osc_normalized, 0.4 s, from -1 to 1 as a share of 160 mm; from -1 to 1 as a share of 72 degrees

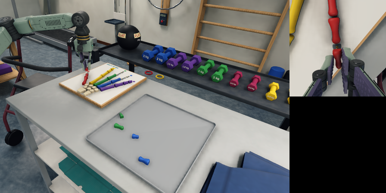R 706 -28 63, 0 0 -100, -61 80 0, 12. Base. Camera 126 -839 511, 68 48 -55, 60 -80 5

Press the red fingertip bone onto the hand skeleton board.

[-0.007, -0.007, -0.096, 0.000, 0.000, 0.006, 1.00, 0.000, 0.000, 0.000]
